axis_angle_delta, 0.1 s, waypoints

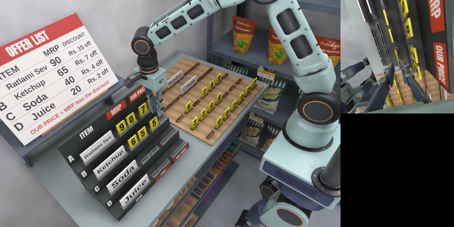R 498 218 218, 0 0 -100, 100 2 0, 20. Base. Camera -25 639 847, 52 -48 -70, -75 -66 -10

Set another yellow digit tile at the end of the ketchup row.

position: 0.2 -8.9 -0.9; rotation: -0.91 -0.24 -0.33 0.3
base: -0.1 0.0 0.0
